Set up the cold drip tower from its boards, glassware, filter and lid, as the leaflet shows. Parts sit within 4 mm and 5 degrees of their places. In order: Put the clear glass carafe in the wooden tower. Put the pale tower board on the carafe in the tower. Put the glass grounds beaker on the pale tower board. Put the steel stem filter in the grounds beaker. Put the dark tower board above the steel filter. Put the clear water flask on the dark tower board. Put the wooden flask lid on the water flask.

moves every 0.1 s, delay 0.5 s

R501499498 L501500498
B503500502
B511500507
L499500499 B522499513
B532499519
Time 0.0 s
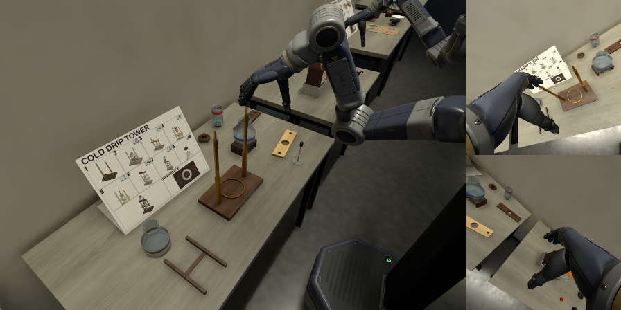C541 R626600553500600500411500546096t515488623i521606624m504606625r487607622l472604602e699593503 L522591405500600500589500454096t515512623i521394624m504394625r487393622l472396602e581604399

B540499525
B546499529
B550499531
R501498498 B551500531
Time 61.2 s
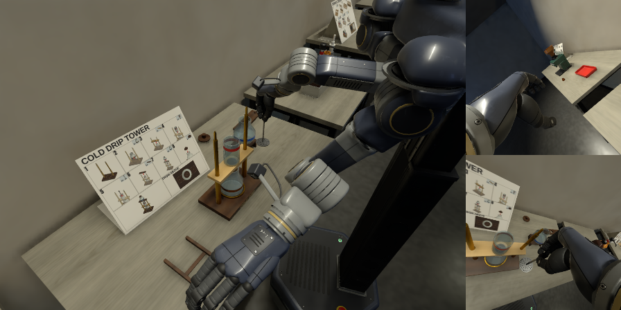C541 R521613424496600501452497588005t516537624i521557626m503557625r488573622l472575609e613570386 L493611293462588471567548556074t515498624i521409626m504408625r488408622l472407607e550631375

R467499517500485501500e469495503
R479508514500490501500
R493515507
R501514502
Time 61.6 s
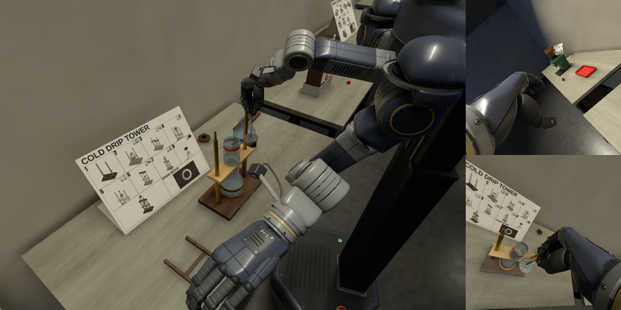C541 R508603419495600500431497572005t516537624i521557626m503557625r488573622l472575609e606564386 L494611293462588471567548556074t515498624i521409626m504408625r488408622l472407607e550631375

R503508500
R502504501
hold
hold
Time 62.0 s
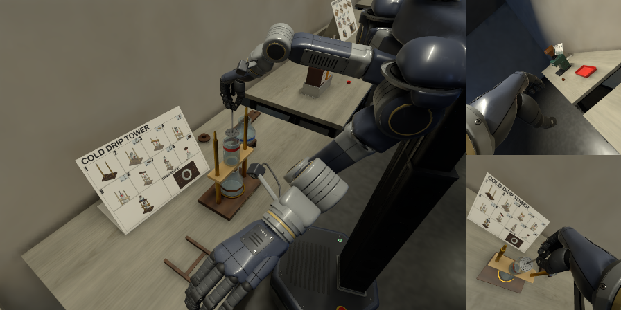C541 R498606424495600500420496560005t516537624i521557626m503557625r488573622l472575609e597564387 L493611294462588471567548556074t515498624i521409626m504408625r488408622l472407607e550631375

hold
hold
hold
hold
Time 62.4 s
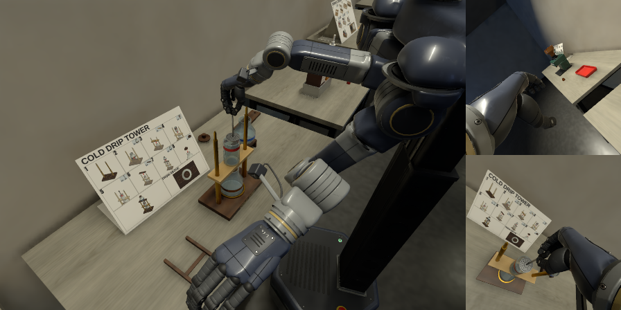C541 R498608424494600500420496560005t516537624i521557626m503557625r488573622l472575609e597566387 L493611293462588471567548556074t515498624i521409626m504408625r488408622l472407607e550631375

R501503500499500501500
R501508499
R501510499500500501500
R501510500e501504500
R501508501
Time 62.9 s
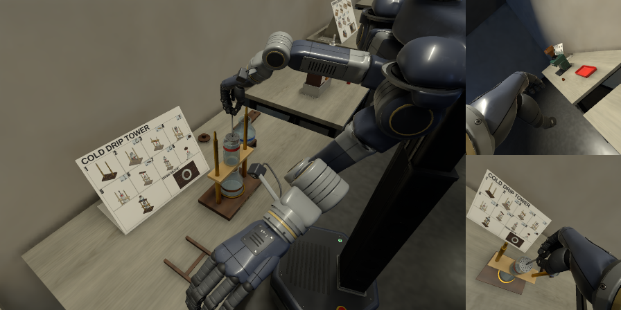C541 R498608424494600500421496561005t516537624i521557626m503557625r488573622l472575609e598566387 L493611293462588471567548556074t515498624i521409626m504408625r488408622l472407607e550631375

R502505501
hold
hold
hold
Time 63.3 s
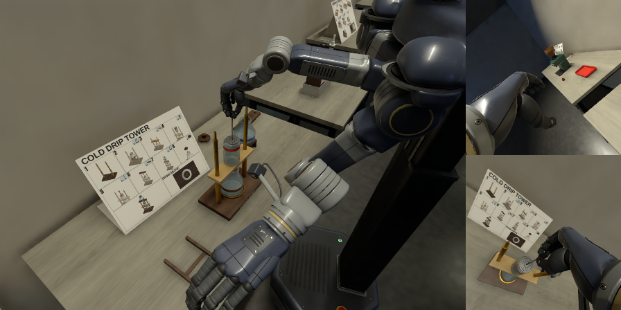C541 R498612423493600499421495561005t516537624i521557626m503557625r488573622l472575609e598568387 L493611293462588471567548556074t515498624i521409626m504408625r488408622l472407607e550631375

R501505500
R501511500
R501519500
R501526500
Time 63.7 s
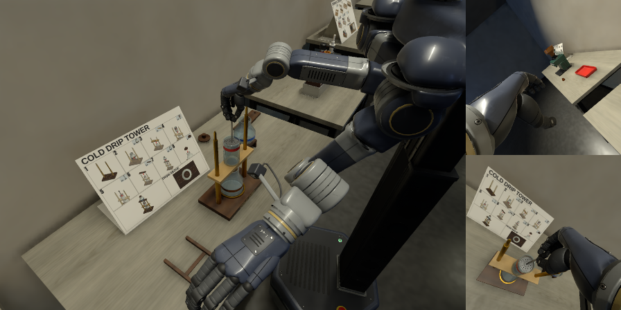C541 R498614423493600499421495561005t516537624i521557626m503557625r488573622l472575609e598569387 L493611293462588471567548556074t515498624i521409626m504408625r488408622l472407607e550631375

R501528501e499514502
R502527501e500512502
R502522501e499510502
R501516500
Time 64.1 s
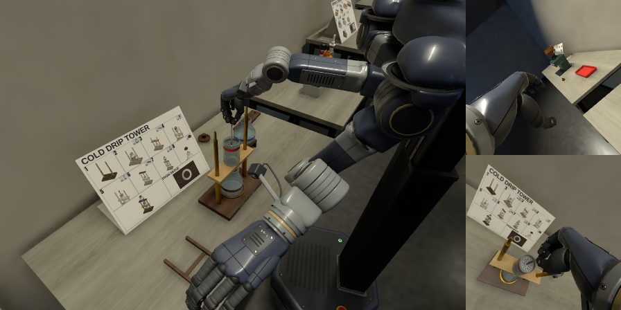C541 R498619423493600499421495561005t516537624i521557626m503557625r488573622l472575609e598572387 L493611293462588471567548556074t515498624i521409626m504408625r488408622l472407607e550631375

R501510500
R501508501
hold
R502501501
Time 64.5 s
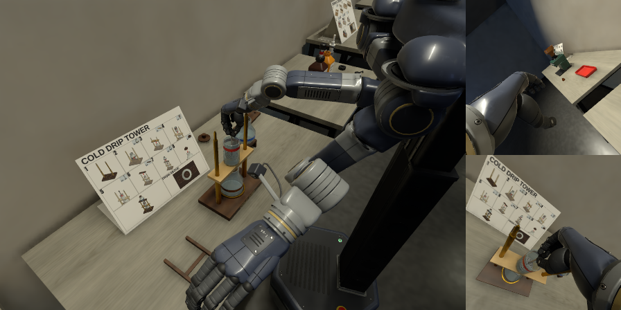C541 R498631423493600499421495561005t516537624i521557626m503557625r488573622l472575609e599577388 L493611293462588471567548556074t515498624i521409626m504408625r488408622l472407607e550631375

hold
hold
Rt498500501i501500500m501500501
R501500501t499500500i501500500m501500500
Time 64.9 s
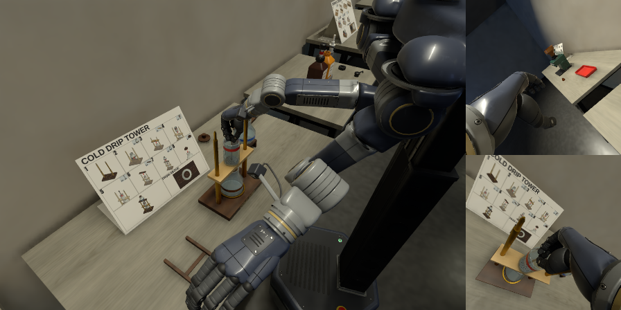C541 R498634423493600499421495561005t516537624i521557626m503557625r488573622l472575609e599580388 L493611293462588471567548556074t515498624i521409626m504408625r488408622l472407607e550631375

R502499501t500499500i500501500m500501500r500501500l500501500
R502497501t500499499i499502500m499502499r500503500l500503500
R501491500t500497500i499503500m499503500r500504500l500504500
R501482501t500496500i499505500m500504500r500505500l500505500
R499471506t500487500i500514499m500512500r500511500l500511500e495484498
R496464513t500480500i500519499m501519500r500516500l501514499e490476498
R491465526500499500500t500474500i500521500m501524500r500518500l500517496
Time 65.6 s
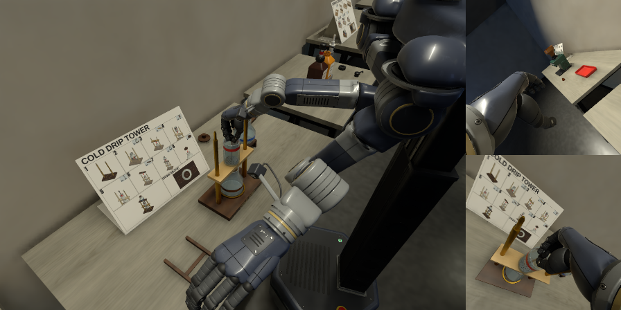C541 R498634423493600499421495561008t516535624i521558626m503559625r487574622l472576609e599579388 L493611293462588471567548556074t515498624i521409626m504408625r488408622l472407607e550631375

R487470539t500479500i501521500m501517501r500519500l500512495
R485474544500499500500m500513500r500510500l500508496
R486478546m500507500r500502499l500502499
R490485549501499500500i500502500r500496499l499500500e465493513
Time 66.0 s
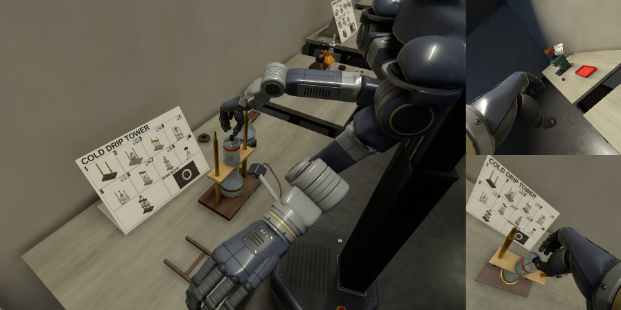C541 R497623425493600499421495560032t515523624i520571625m503570625r487586622l472588609e597573387 L493611293462588471567548556074t515498624i521409626m504408625r488408622l472407607e550631375

R495495551r500494500l499499501e466499515
R502508550500499499500r500494500l500497501
R507519547500498499500r500494500l500497501
R511527544
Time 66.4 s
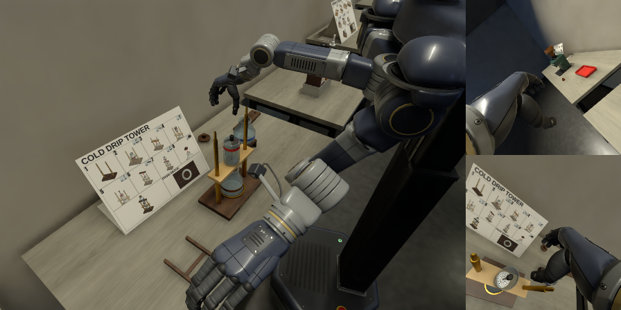C541 R490611443494600499420495559072t515503624i521591625m504590625r487601622l473598606e583564390 L493611294462588471567548556074t515498624i521409626m504408625r488408622l472407607e550631375

R514532541l500498501e479512515
R515533539501499500500l500498501e479512516
R515533539
R515533540500499500500l500501500
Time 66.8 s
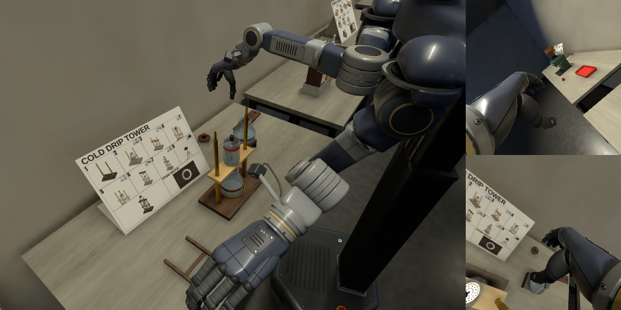C541 R489614464495600500418496557074t515502624i521591625m504592625r487594622l472595607e570564397 L493611293462588471567548556074t515498624i521409626m504408625r488408622l472407607e550631375

R515533540500499500500l500501500
R515533540501499500500
R515533539e483528529
R514532539500499500500e484526531
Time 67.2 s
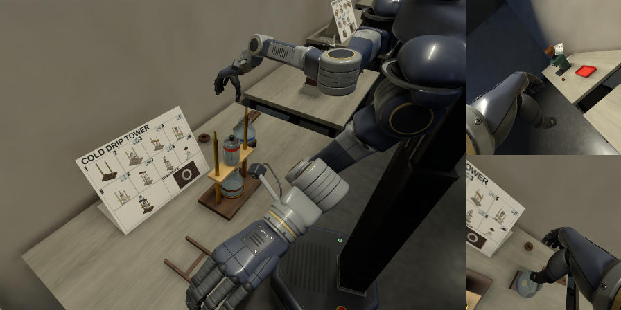C541 R495628482495600500417496556074t515502624i521591625m504592625r487592621l472592608e560570404 L493611293462588471567548556074t515498624i521409626m504408625r488408622l472407607e550631375

R514533539500499500500e486527534
R515533539500499499500
R515533539500499500500
R514533539501499500500
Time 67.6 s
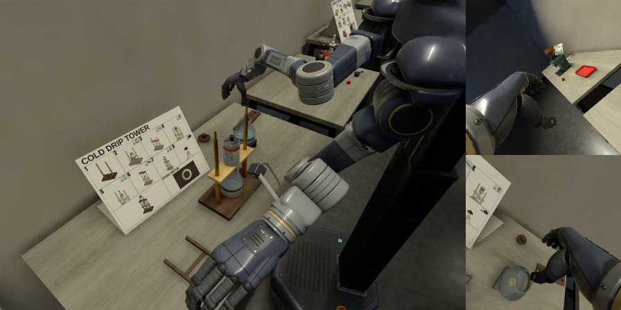C541 R501643499496600501417496555074t515502624i521591625m504592625r487592621l472593608e552582415 L493611294462588471567548556074t515498624i521409626m504408625r488408622l472407607e550631375

R514533539501499500500e497523539
R514532539500499500500e498520541
R515532539500499500500e501520541
R515533539501499500500e504519541
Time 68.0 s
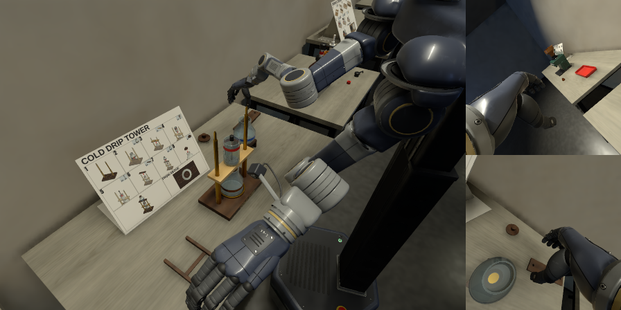C541 R506657516497600500415497553074t515502624i521591625m504592625r487592621l472593608e547594431 L493611294462588471567548556074t515498624i521409626m504408625r488408622l472407607e550631375

R514533538501499500500e506516541
R512534532e508514538
R509534524e510513532
R505528514
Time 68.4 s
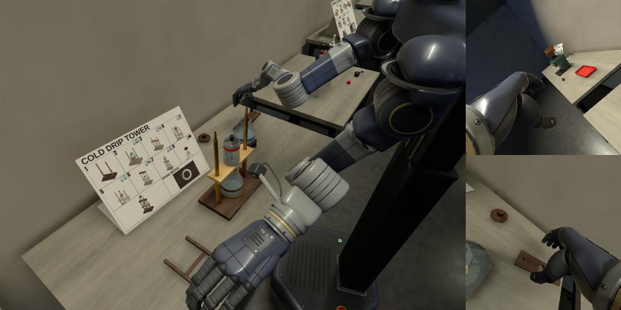C541 R512672533497600500415498552074t515502624i521591625m504592625r487592621l472593608e546604448 L493611294462588471567548556074t515498624i521409626m504408625r488408622l472407607e550631375

R502519505
R500509500
hold
hold
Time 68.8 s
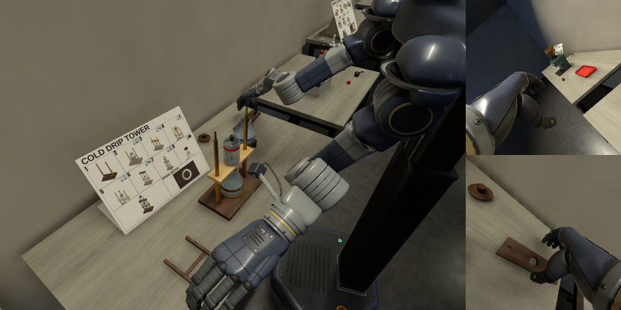C541 R517687547498600500414498551074t515502624i521591625m504592625r487592621l472593608e549610465 L493611294462588471567548556074t515498624i521409626m504408625r488408622l472407607e550631375

R501499500
R501501500
R501506500
R500512500500499500500
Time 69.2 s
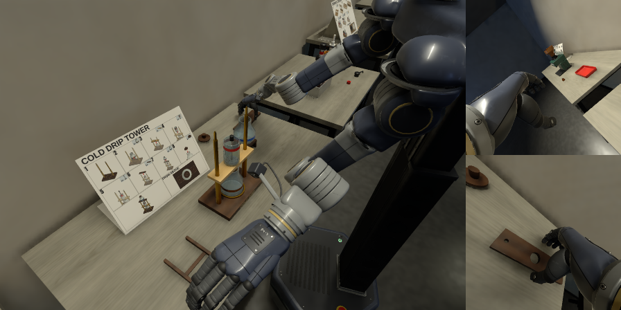C541 R517693549497600501414497551074t515502624i521591625m504592625r487592621l472593608e551613468 L493611294462588471567548556074t515498624i521409626m504408625r488408622l472407607e550631375

R500515500
R501515500501500500500
R500509499
hold
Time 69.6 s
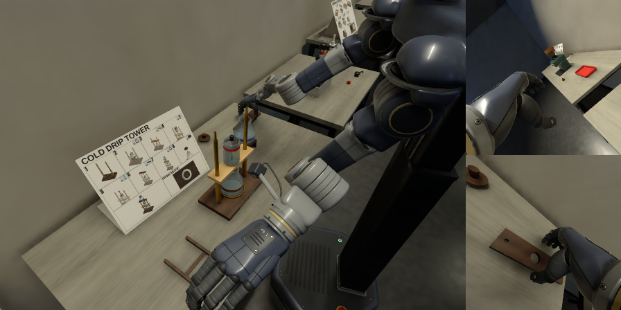C541 R517694549497600501414497551074t515502624i521591625m504592625r487592621l472593608e552613468 L493611294462588471567548556074t515498624i521409626m504408625r488408622l472407607e550631375

hold
hold
hold
Rt500502500i500493500m500493500
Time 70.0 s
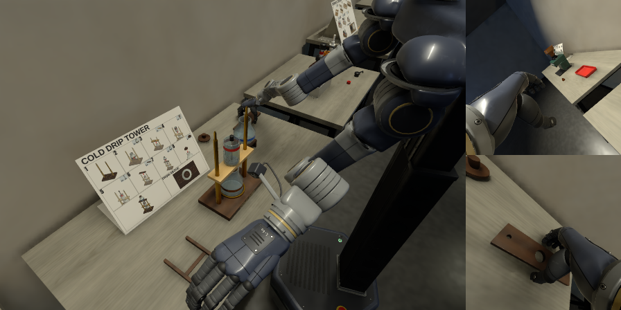C541 R517700549498600502414497551075t515502624i521591625m504592625r487592621l472593608e554615470 L493611294462588471567548556074t515498624i521409626m504408625r488408622l472407607e550631375

Rt501506500i500486500m500489500
Rt503521500i500486500m500489500
R501500500i500489500m500490500
Rt502516500i500491499m500492500
Ri500488499m500492500
Rm501490499
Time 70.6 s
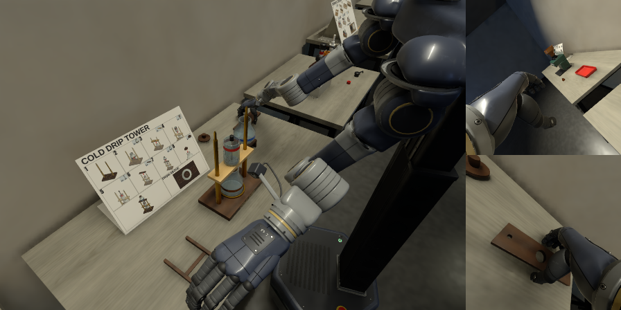C541 R517700549498600502414497550067t515503624i521585626m504586625r487592621l472593608e554615470 L493611294462588471567548556074t515498624i521409626m504408625r488408622l472407607e550631375

hold
hold
Rt501513499i499491499m500493499
Rm500494499
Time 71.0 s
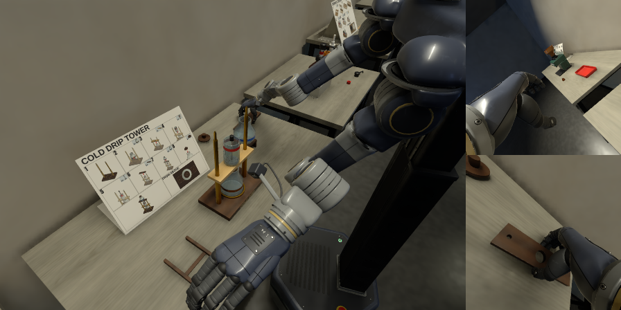C541 R517700549498600502414497550051t517512625i521578626m504578626r487592621l472593608e554615470 L493611294462588471567548556074t515498624i521409626m504408625r488408622l472407607e550631375

hold
R502500499
R502494499e496496499
R501486500
R500476500
R500470500
R501473500
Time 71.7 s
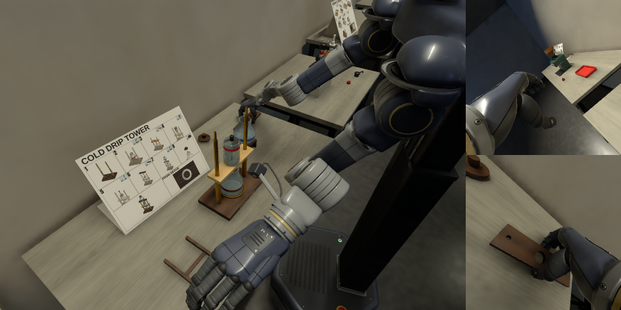C541 R517700549498600502414497550051t517510625i521577626m504577626r487592621l472593608e554615470 L493611294462588471567548556074t515498624i521409626m504408625r488408622l472407607e550631375

R501480500
R501490499
hold
hold
